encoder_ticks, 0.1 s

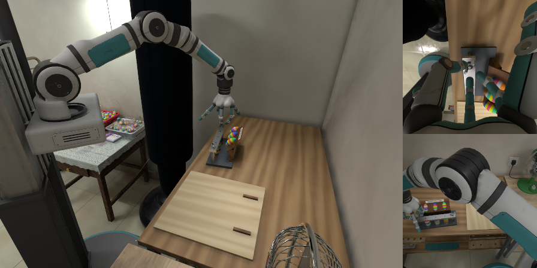R joints -10 59 65 0 55 104, 732 116 127, 0 0 -100, -8 -100 0, 27, tips 0 -21 147, 113 -36 129, 12 18 147, -13 17 147, -112 -36 130. Torso joints 744. Camera 169 -811 612, 38 80 -46, 90 -43 1
1938,2725,2788,2052,2679,3233,27,0,-21,147,113,-36,129,12,18,147,-13,17,147,-112,-36,130,744

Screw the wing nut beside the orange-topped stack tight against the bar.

1938,2743,2781,2051,2669,3090,27,0,-21,147,113,-37,129,12,18,147,-13,17,147,-113,-37,129,744
